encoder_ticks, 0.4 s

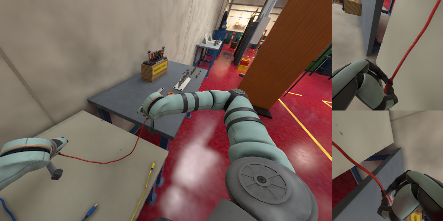R joints 73 76 -61 128 74 -98 65, 511 -267 148, 19 -52 -83, 90 44 -7, 3, tips 14 27 90, 15 48 92, 6 38 54. L joints 69 43 -57 108 59 -99 49, 573 114 86, 32 47 -82, -75 65 8, 3, tips 15 -28 90, 15 -49 91, 6 -38 53. Torso joints 200. Base. Head -38 31. Camera 160 -56 531, 57 -52 -63, -60 -79 11
2881,2916,1357,3509,2890,933,2786,3,14,27,90,15,48,92,6,38,54,2828,2538,1396,3273,2723,921,2611,3,15,-28,90,15,-49,91,6,-38,53,200,0,0,2048,1620,2401

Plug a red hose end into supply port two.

2896,2858,1379,3528,2914,1057,2540,0,15,35,87,17,41,88,6,38,53,2817,2708,1464,3418,2882,1032,2386,0,16,-35,87,16,-41,87,6,-38,53,200,0,0,2048,1620,2401
